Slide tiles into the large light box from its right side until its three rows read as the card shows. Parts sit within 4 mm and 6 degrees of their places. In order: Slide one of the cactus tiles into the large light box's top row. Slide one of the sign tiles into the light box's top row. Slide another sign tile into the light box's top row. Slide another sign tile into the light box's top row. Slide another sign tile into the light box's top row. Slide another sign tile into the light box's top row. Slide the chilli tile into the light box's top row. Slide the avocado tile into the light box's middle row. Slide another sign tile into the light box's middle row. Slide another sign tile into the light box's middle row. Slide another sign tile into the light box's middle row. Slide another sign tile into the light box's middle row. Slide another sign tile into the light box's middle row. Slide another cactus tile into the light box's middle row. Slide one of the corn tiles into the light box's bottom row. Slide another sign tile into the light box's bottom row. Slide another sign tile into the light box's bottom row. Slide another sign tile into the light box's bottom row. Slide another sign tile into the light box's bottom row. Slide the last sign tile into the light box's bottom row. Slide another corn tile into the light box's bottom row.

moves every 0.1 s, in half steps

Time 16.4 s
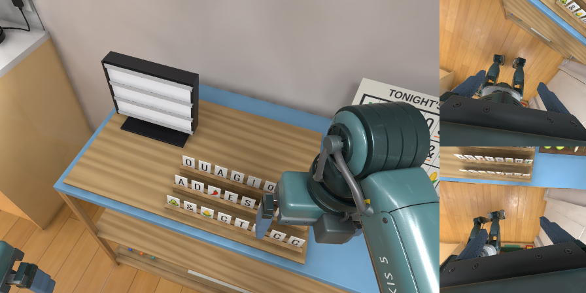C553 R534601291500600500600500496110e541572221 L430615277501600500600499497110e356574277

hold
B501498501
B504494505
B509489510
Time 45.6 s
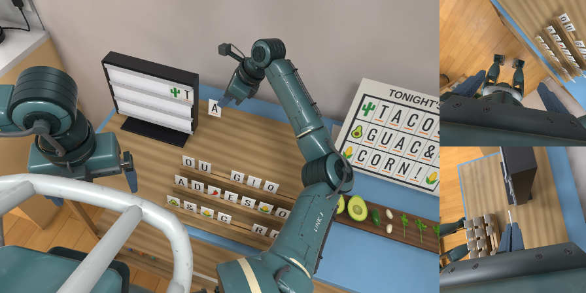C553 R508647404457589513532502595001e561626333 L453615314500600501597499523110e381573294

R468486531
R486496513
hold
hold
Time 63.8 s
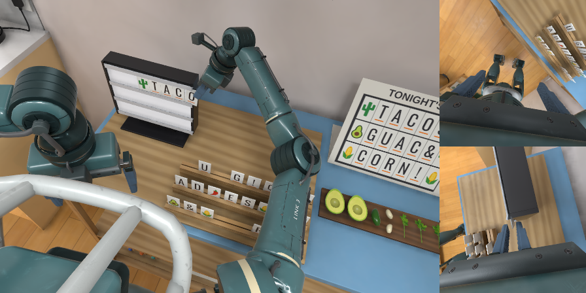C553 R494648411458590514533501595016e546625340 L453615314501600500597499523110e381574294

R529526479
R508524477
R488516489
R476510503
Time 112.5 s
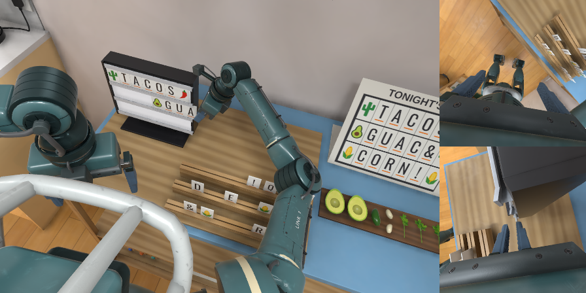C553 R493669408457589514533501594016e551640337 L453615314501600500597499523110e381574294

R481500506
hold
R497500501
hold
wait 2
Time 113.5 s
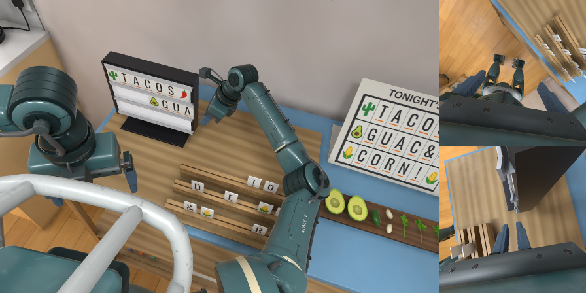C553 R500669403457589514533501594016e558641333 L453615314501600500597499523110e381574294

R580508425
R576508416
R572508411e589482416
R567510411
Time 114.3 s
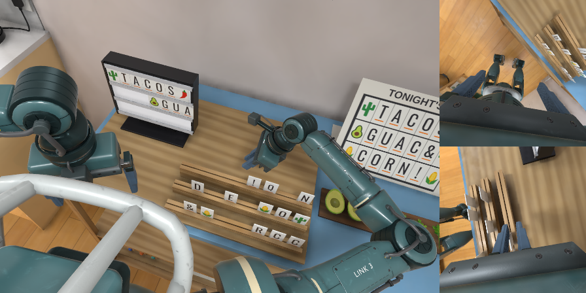C553 R531672367458589515533500594016e593628294 L453615314501600500597499523110e381574294

R558514404
R558514404
R555514405499500502500e496412401
R554516406e488432403
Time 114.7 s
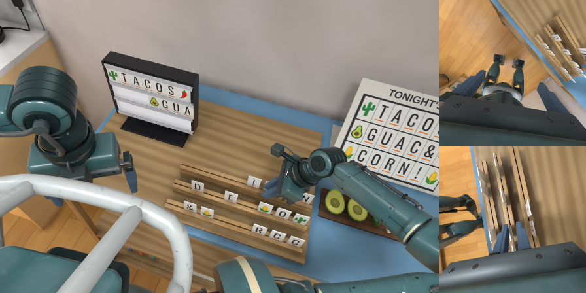C553 R543675346458589516533499595016e596605271 L453615314501600500597499523110e381573294

R554520406499500502500
R549524411
R537526429
R525526452
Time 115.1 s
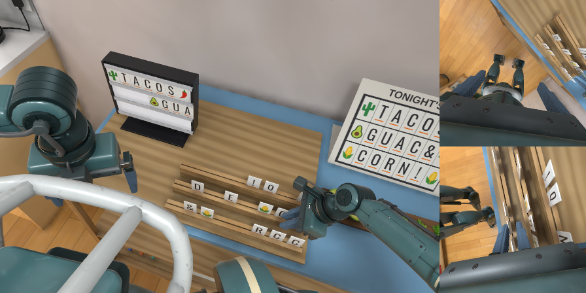C553 R553679328458589516533499594016e592596254 L453615313501600500597499523110e381574294

R513518475
hold
hold
R500500500
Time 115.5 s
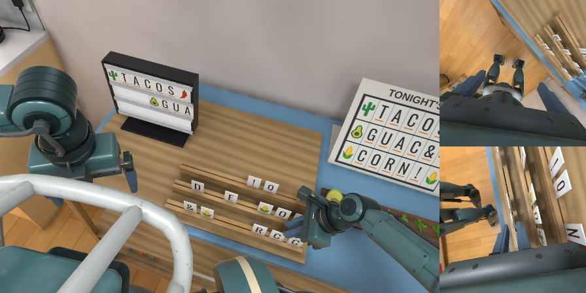C553 R555682325458589515532499595016e591596252 L453615314501600500597499523110e381574294

R500504500
R501518498
R503534499
R503536499
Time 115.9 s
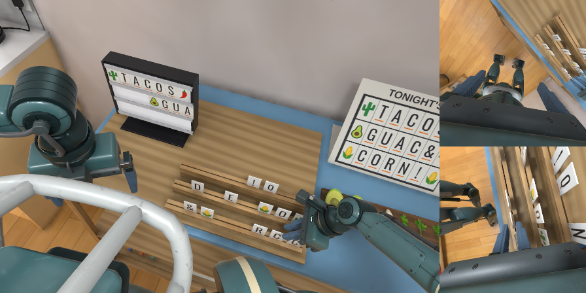C553 R555687324458589515532500595016e592597253 L453615314501600500597499523110e381574294

R501528498
R500516500
hold
R500500500
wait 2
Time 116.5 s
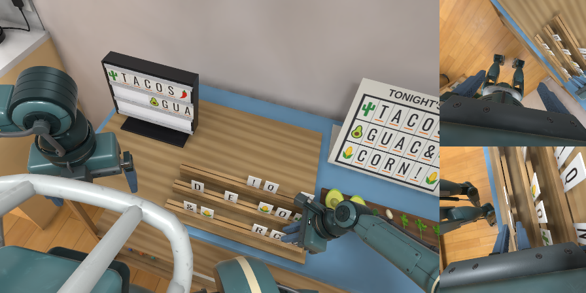C553 R555690324458589515532499595016e592598255 L453615314501600500597499523110e381574294

hold
R500500500501500498484
hold
hold
hold
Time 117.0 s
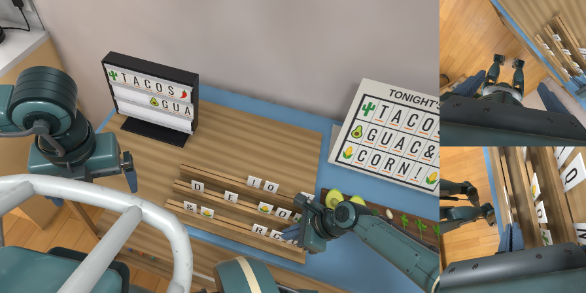C553 R555690324459590515532499595002e592598255 L453615314501600500597499523110e381574294

hold
hold
R500488500
R500466500
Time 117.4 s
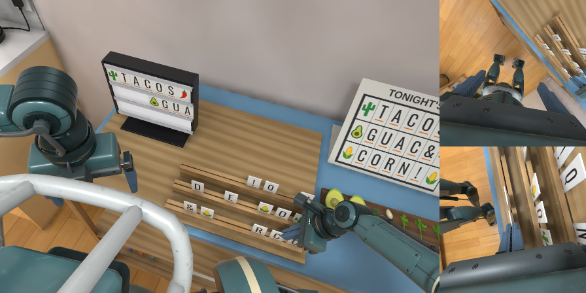C553 R555689324459590515532499595001e592597255 L453615314501600500597499523110e381574294

R499440511
R497418528
R495416552
R491428572
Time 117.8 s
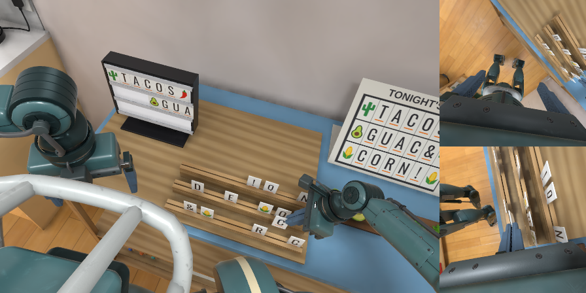C553 R555673330459590516532498595001e591596253 L453615313501600501597499523110e381574294

R485442589
R480456598
R475468602500500500500
R471476602
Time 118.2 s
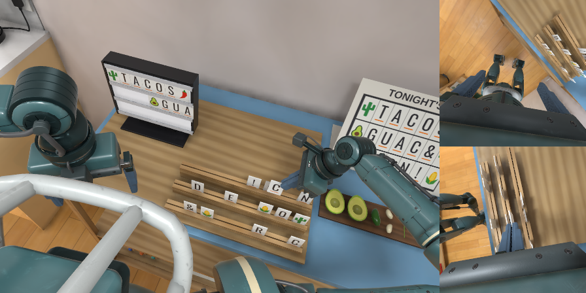C553 R550662351458589515532499595001e595605271 L453615314501600501597499523110e381573294

R466480604
R461486604
R455490603
R450494600e438598626
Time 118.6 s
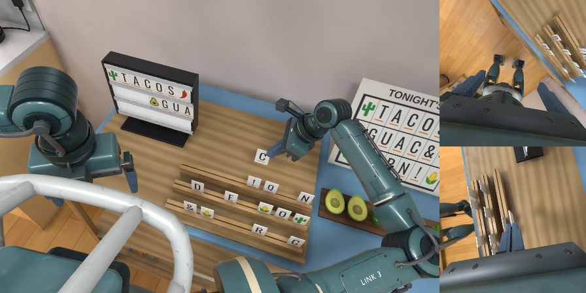C553 R542660372457589514533501595001e592631297 L453615314500600501597499523110e381573294

R441496595e429558614
R435496590e424534602
R428500584e421522590
R421504581e419510581
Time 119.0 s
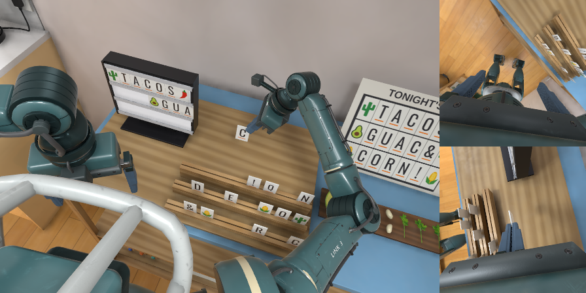C553 R528660392457589513533502595001e575640319 L453615314500600501597499523110e381573294

R415506571e422500570
R411506562502500501500e424496559
R418506549e433494546
R434506535503500499500
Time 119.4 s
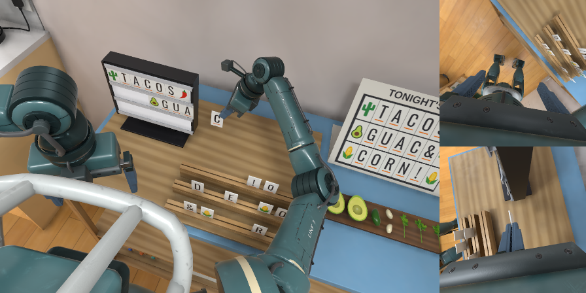C553 R510662405456589512532503595001e559640333 L453615314501600501597499523110e381573294

R458504521
R482500509
R496498503
hold
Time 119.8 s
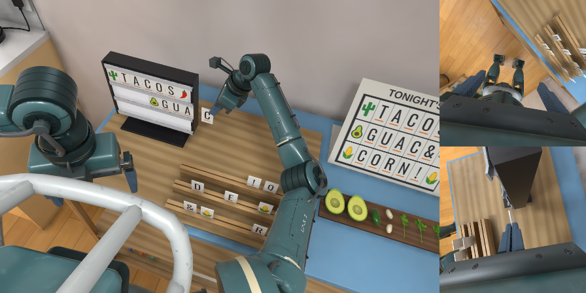C553 R504662407457589513532501595001e554639335 L453615314501600500597499523110e381573294

hold
R486504506
R470506509502500501500
R468504510
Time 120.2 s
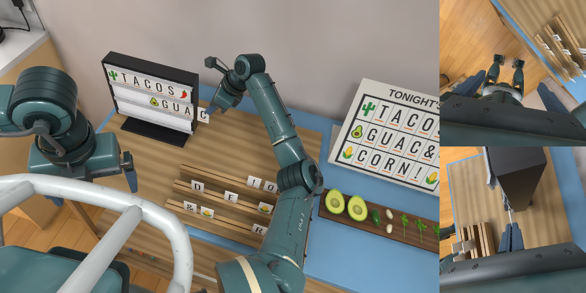C553 R500663409457589514532501595001e552640336 L453615314501600500597499523110e381573294

R472502510
R473500508
R471500507
R472498510
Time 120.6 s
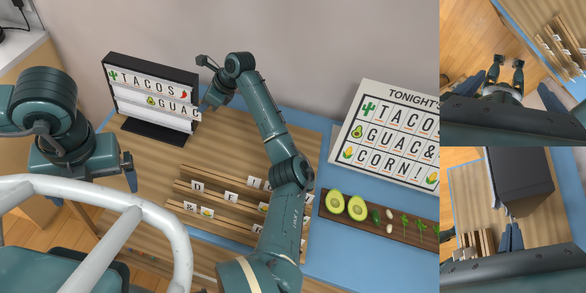C553 R494663411457589514532501595001e548639338 L453615314501600501597499523110e381573294

R475500509
R486500506
hold
hold
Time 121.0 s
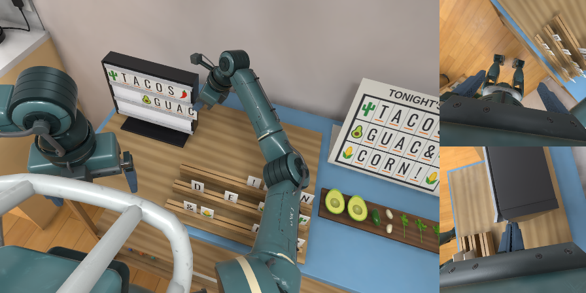C553 R492663412457589514532501595001e545638339 L453615314501600500597499523110e381573294

R500500500500500500515
hold
hold
hold
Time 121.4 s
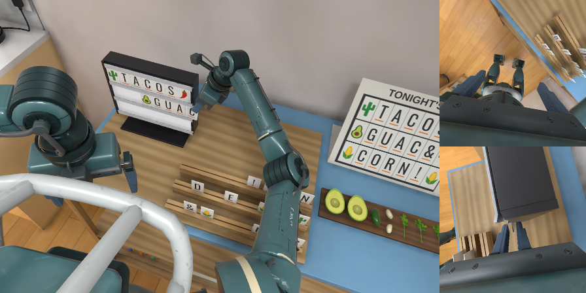C553 R492663412457589514532501595016e544638339 L453615314501600500597499523110e381573294

R504502497
R520512492
R535522485498500499500
R527526478
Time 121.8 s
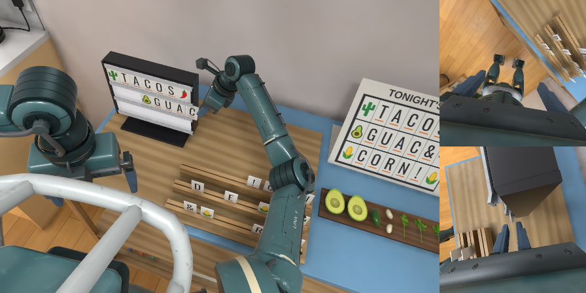C553 R496666409457589514532501595016e548640338 L453615314501600500597499523110e381573294

R507524479
R487516491
R476508503
R474504507
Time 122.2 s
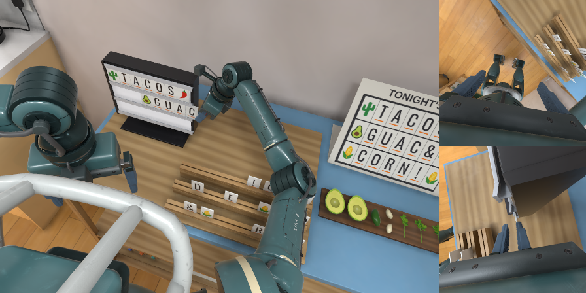C553 R493669408457589513532501595016e549643336 L453615314501600500597499523110e381573294

R476502508
R486500506
hold
hold
hold
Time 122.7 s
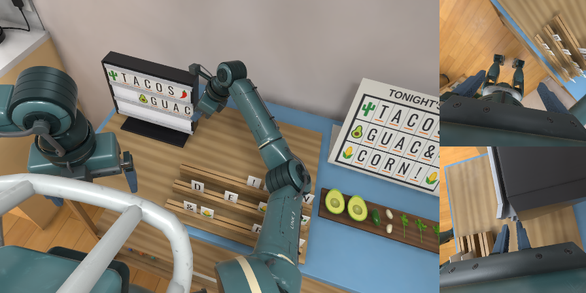C553 R491669409457589513532501595016e547643338 L453615314501600500597499523110e381573294

R521498486
R540498467
R543504436
R533510411e582520448
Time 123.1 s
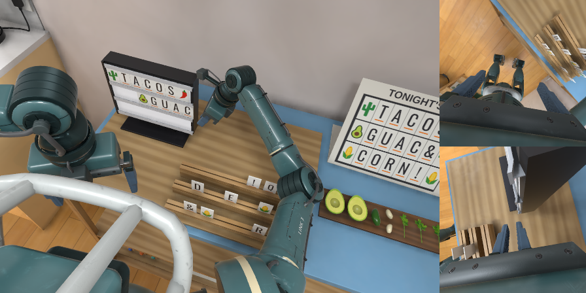C553 R497669402457589514533501595016e556645333 L453615314501600500597499523110e381573294

R518514397
R506516390
R497518390
R493518390
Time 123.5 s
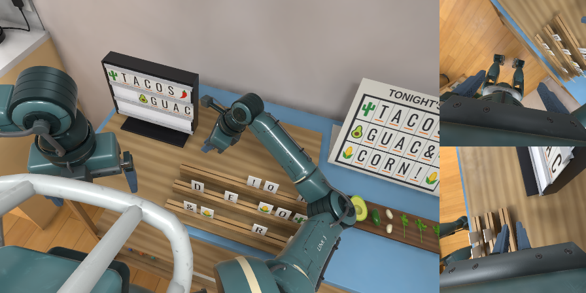C553 R499672379457589515533500594016e571648320 L453615314501600500597499523110e381573294

R489522392
R486524393
R483526396
R481530399
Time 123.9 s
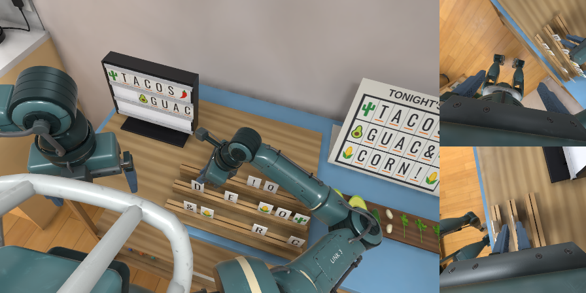C553 R496676357457589515533500594016e581647310 L453615314501600500597499523110e381573294

R484532424
R490530450
R494520477
R497508492
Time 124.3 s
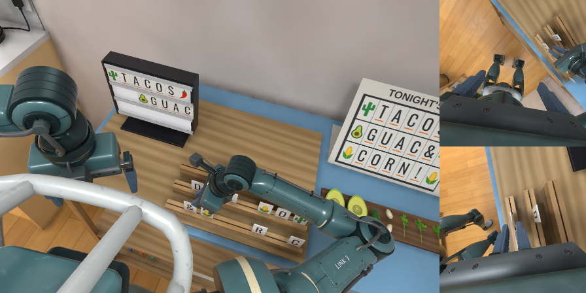C553 R494682345457589514533500595016e584647305 L453615314501600500597499523110e381573294

hold
hold
R499518502
R497534501
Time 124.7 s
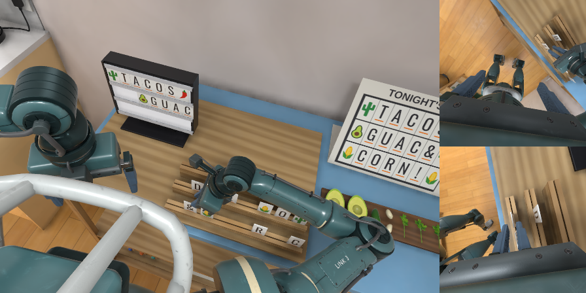C553 R494684345457589514533501595016e584648305 L453615314501600500597499523110e381573294

R497536501
R499528502
R500516500
hold
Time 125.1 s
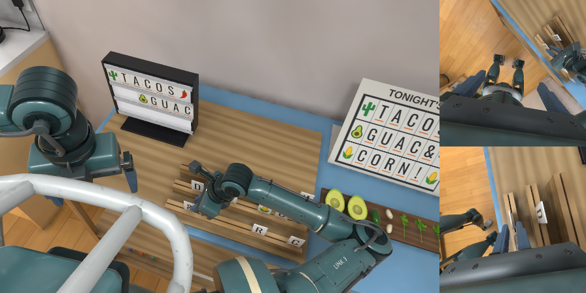C553 R493690345457589514532501595016e584649304 L453615314501600500597499523110e381573294

hold
R500500500501500498484
hold
R500500500
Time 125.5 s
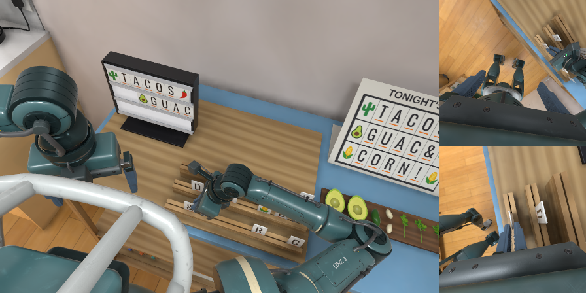C553 R493690345458590514532500595003e583650304 L453615314501600500597499523110e381573294

hold
R500496500
R500476500
R503452504
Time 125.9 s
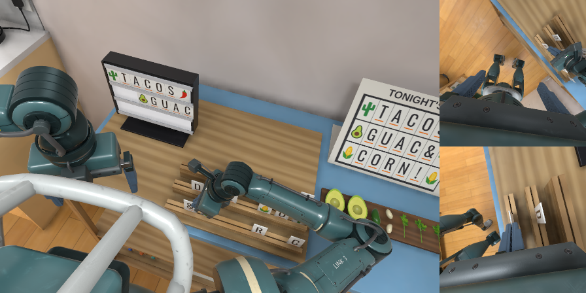C553 R493686345458589514532500595001e583649304 L453615314501600500597499523110e381573294

R509428518
R515414535
R526418559
R531432575
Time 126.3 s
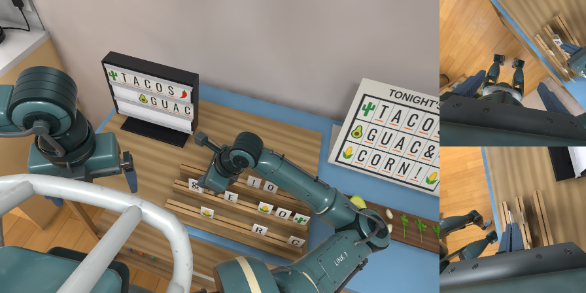C553 R498669354458589514533500595001e582645309 L453615314501600501597499523110e381573294

R534446590
R535456597
R533470601
R531478604
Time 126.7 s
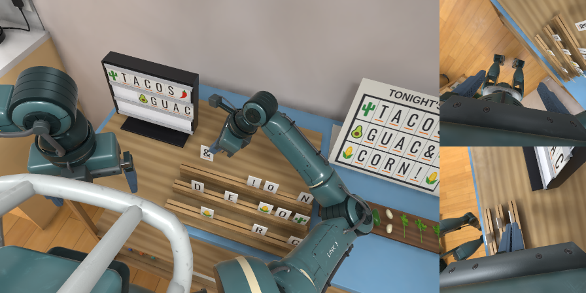C553 R505661375457589513532501595001e576644317 L453615314501600501597499523110e381573294

R527486607500500500500
R523492611
R509502611
R494508605
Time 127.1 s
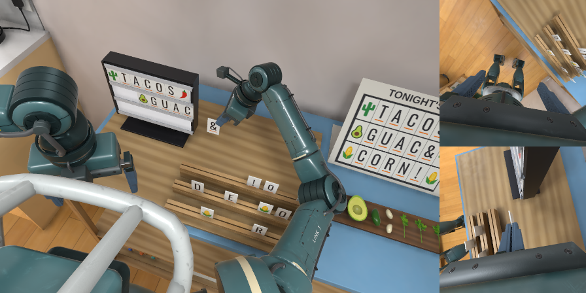C553 R508660398457589512531502595001e564642328 L453615314500600501597499523110e381573294

R479512582
R470514552
R478510525503502499500
hold
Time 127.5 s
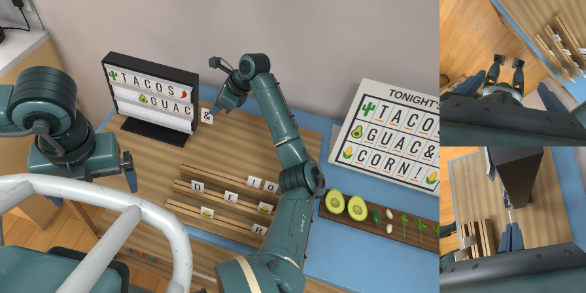C553 R504662407457589513532502595001e553640335 L453615314501600501597499523110e381573294

hold
hold
R486504506
R472506510
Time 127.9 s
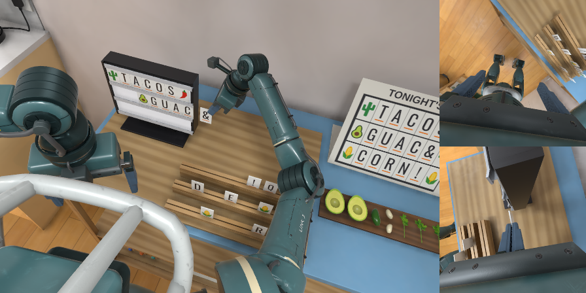C553 R502662408457589513532501595001e553640336 L453615314501600500597499523110e381573294

R468504510
R470502509
R473498508e486492506
R472498510
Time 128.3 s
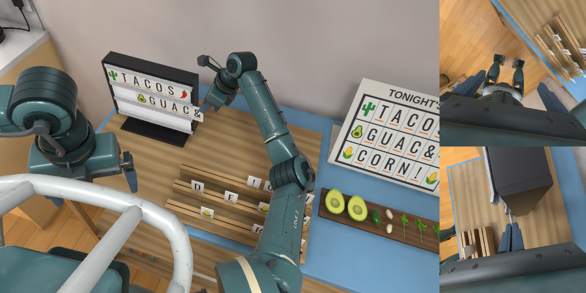C553 R496663410457589514532501595001e548639338 L453615314501600500597499523110e381573294

R472500510502500501500
R475500509
R486500504
hold
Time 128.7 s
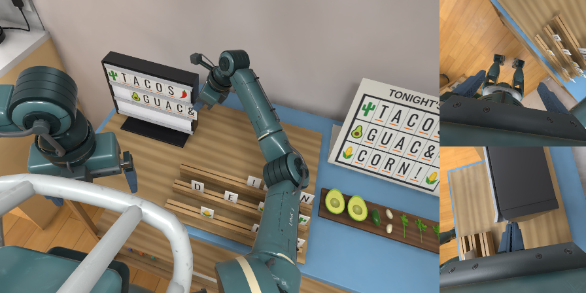C553 R491663412457589514532501595001e544638339 L453615314501600500597499523110e381573294

hold
R500500500500500500515
hold
R500500500
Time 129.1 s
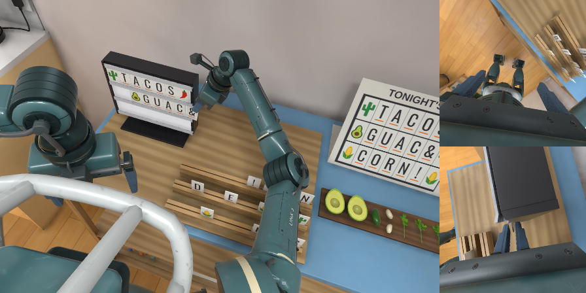C553 R491663412457589514532501595016e544639339 L453615314501600500597499523110e381573294

hold
R504502500
R520512492498500499500
R535524485
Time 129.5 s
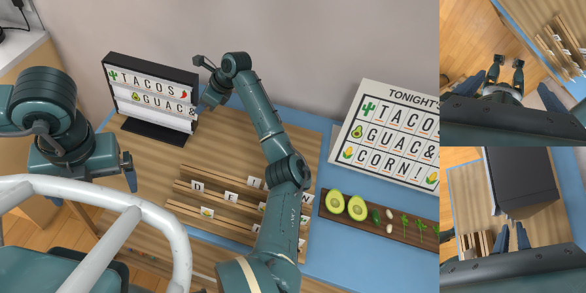C553 R494665410457589513532501595016e546639339 L453615314501600500597499523110e381573294

R527526478
R508524477
R488516489
R476508503
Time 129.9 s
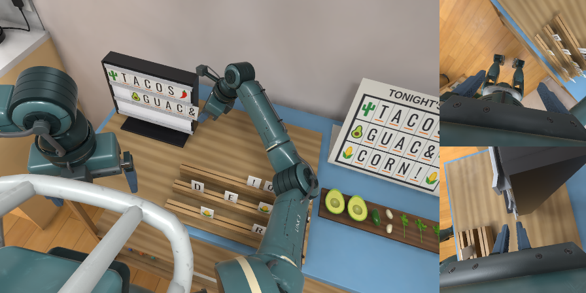C553 R495669407457589514532501595016e551643336 L453615314501600500597499523110e381573294

R473504508
R476502508
R486500506
hold
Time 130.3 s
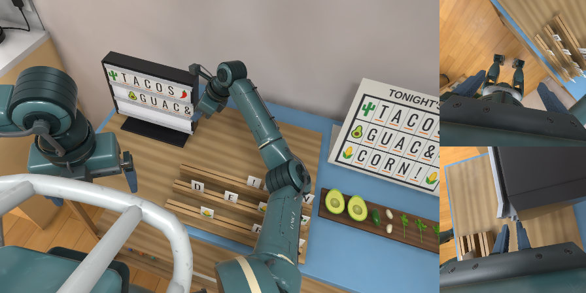C553 R491669409457589513532501595016e547643338 L453615314501600500597499523110e381573294

hold
hold
R524498488
R552496475
R576498459
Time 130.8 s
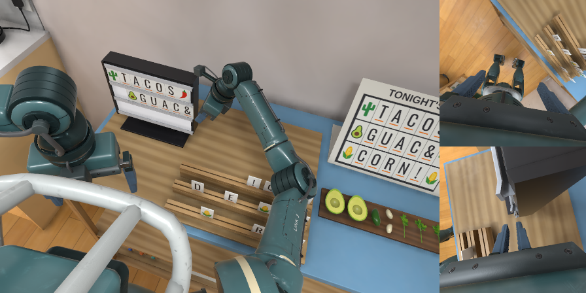C553 R496669406457589514532501595016e551644335 L453615314501600500597499523110e381573294

R587502442
R593504431
R590504428
R587506426e588486422
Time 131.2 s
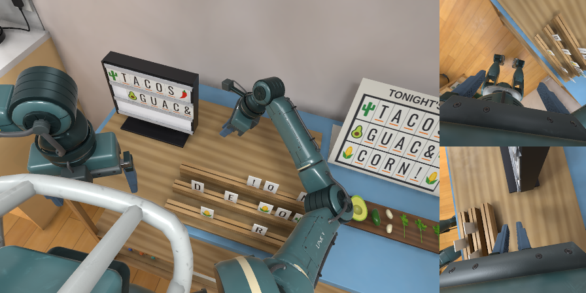C553 R515669393457589514533500595016e570646322 L453615314501600500597499523110e381574294

R586506423
R584506422
R583506419
R580508418
